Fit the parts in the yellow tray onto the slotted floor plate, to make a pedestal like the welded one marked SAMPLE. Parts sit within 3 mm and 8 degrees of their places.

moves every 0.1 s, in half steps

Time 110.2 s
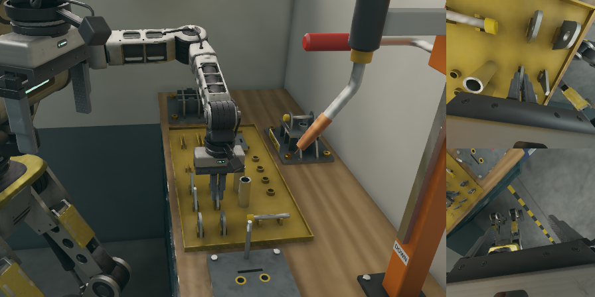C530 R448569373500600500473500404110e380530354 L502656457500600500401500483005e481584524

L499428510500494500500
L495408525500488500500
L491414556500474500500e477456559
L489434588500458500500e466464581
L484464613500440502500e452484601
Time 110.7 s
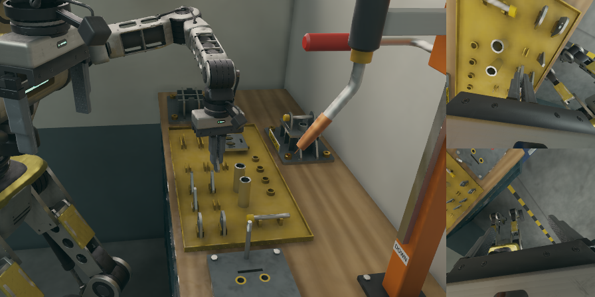C530 R448569373500600500473500404110e380529354 L500635469501600499407500464005e476574537

L482490629502428502500e441504608
L481500635502418502500e431514606
L481500635500414500500e418516601
L481502635500412500500
L481502637500412502500
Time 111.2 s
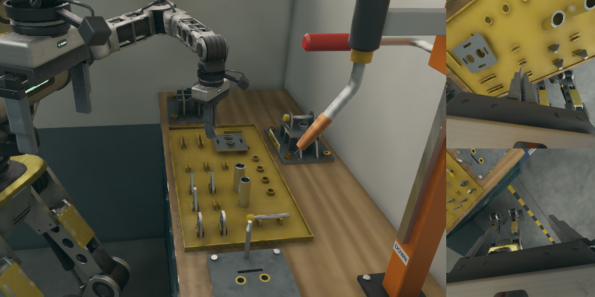C530 R448569373500600500473500404110e380530354 L495634505501600499458500409005e456577566

L483502637502412502500
L483500637502412502500
L481500637502410500500
L481502637502410500500
L483502637502412502500
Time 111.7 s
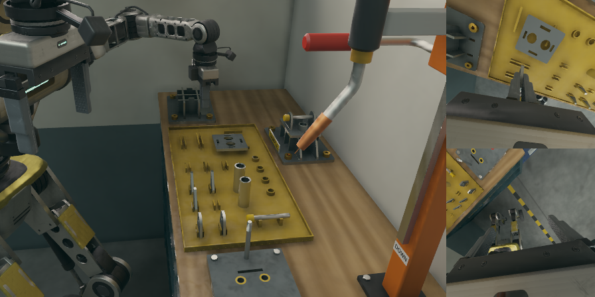C530 R448569373500600500473500404110e380530354 L490634542501600500539499408005e429588580

L483500637500412502500e433532513
L481500637502412500500
L481502637502412500500
L481502637502414502500
L483500637502418500500
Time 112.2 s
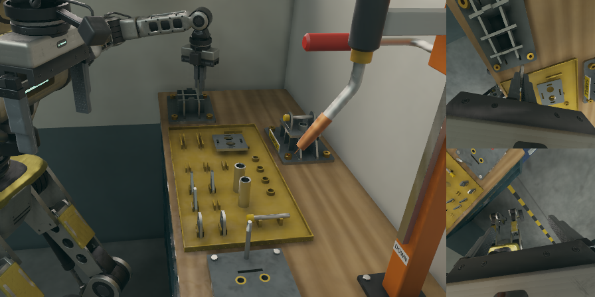C530 R448569373500600500473500404110e380530354 L485634579500600499594500467005e414594583

L483500639502430500500e496504501
L483500637502444500500e508504499
L484500625502462500500
L486500611504478499500
L490504580504490501500
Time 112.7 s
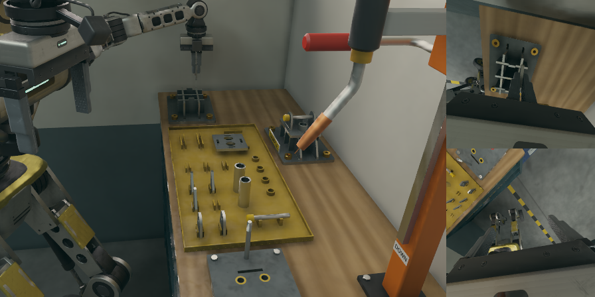C530 R448569373500600500473500404110e380530354 L480634613500600499599500513005e416593583

L496512549
L501532524
L501554508
L500568502
L500572500
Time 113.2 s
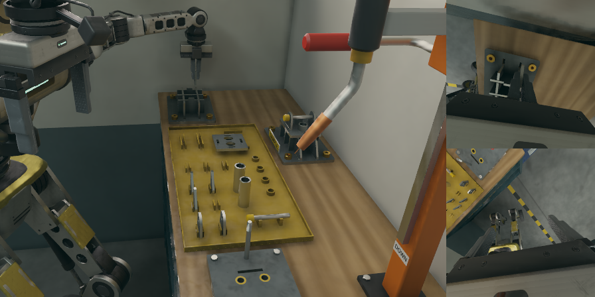C530 R448569373500600500473500404110e380530354 L480646620499600501599501514005e418592582

L500556500
L500534500
L500514500
hold
hold
L500500500
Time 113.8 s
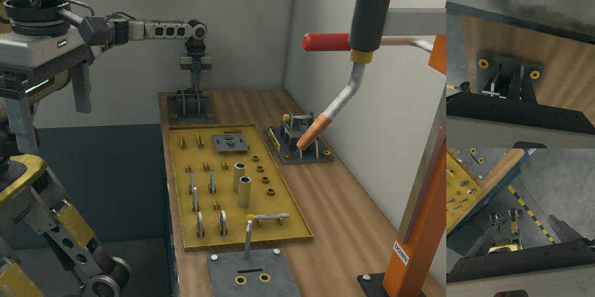C530 R448569373500600500473500404110e380530354 L479654620500600500599500514005e418592582

L500502498
L501506494
L501508494
L500510498
L500506500
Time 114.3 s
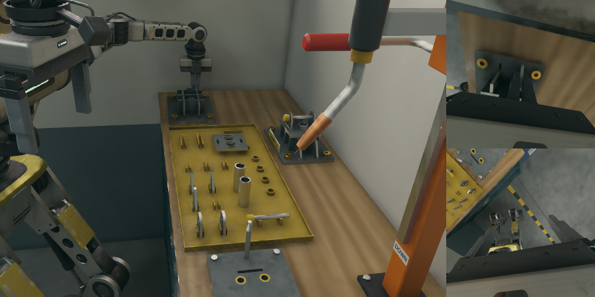C530 R448569373500600500473500404110e380530354 L479656619499600500599501514005e418592582

L504502499
hold
L504500501
L504502499500500498500
L502504500
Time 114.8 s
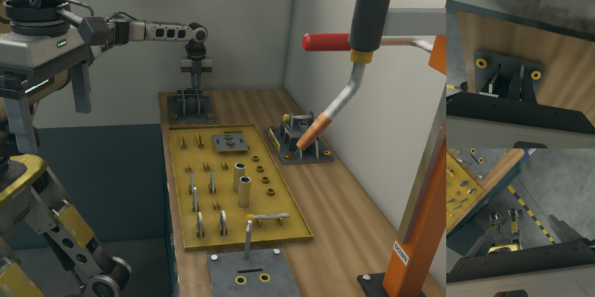C530 R448569373500600500473500404110e380530354 L480657619499600500599501514005e419592582

L500508500
L500510500
Le500508500
hold
hold
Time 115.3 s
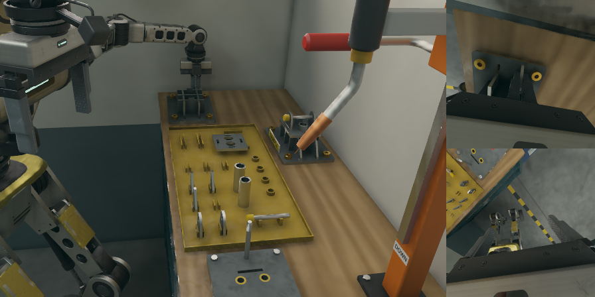C530 R448569373500600500473500404110e380529354 L480658619500600500599500514005e418593582

L500500500500500500525
hold
hold
hold
hold
L500488500
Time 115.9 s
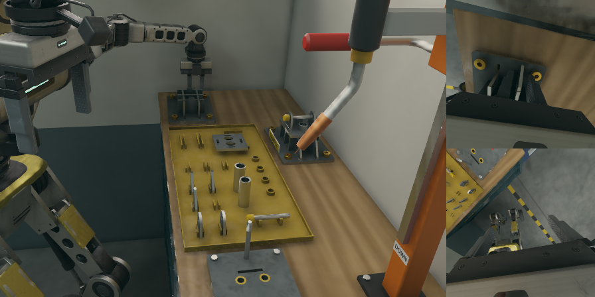C530 R448569373500600500473500404110e380529354 L480658619500600500599500514030e418593582

L500468500
L500444500
L500426498500502500500
L501436480500510500500
L502464455500520500500
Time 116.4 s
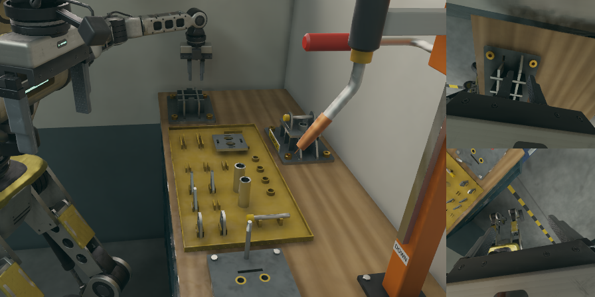C530 R448569373500600500473500404110e380529354 L480643616500600500600500509030e417593583

L505486425500536500500
L505496397500552502500e470516500
L506500376500566502500e476516499
L507502368498578500500e486508500
L507502366498584500500e498500500
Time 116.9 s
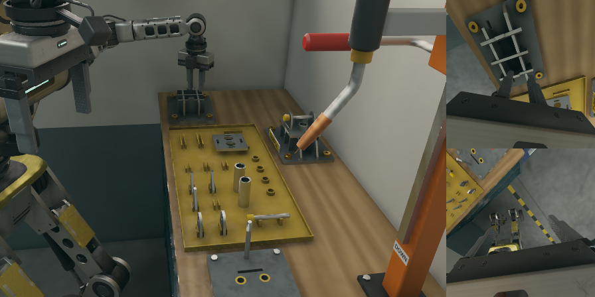C530 R448569373500600500473500404110e380530354 L482642586500600501588500452030e410596583

L509500364498586500500e512494500
L509500362498588500500e524488501
L509502364498588502500e540486499
L509502364498588502500
L509500362498588500500
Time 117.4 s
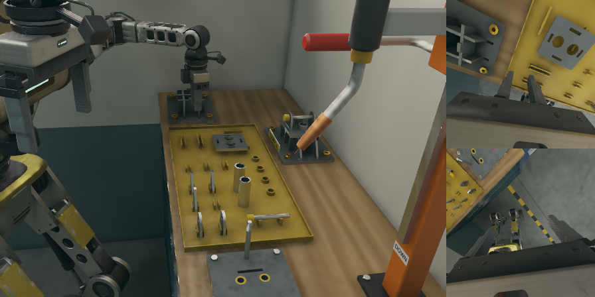C530 R448569373500600500473500404110e380529354 L484642549500600501525501403030e418592582

L507502362498588500500
L509500364498588500500
L509500364498586502500
L507500364498586502500
L507500364498588500500e609460436
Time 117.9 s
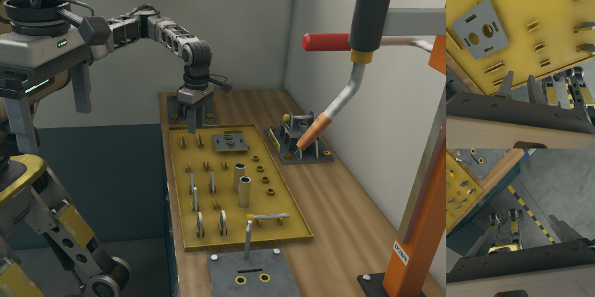C530 R448569373500600500473500404110e380529354 L486642512500600501446500416030e444583574

L509500364498588500500e609458420
L509500364498582500500e603464406
L509500362498576500500
L509500364498564500500
L509500364498550500500
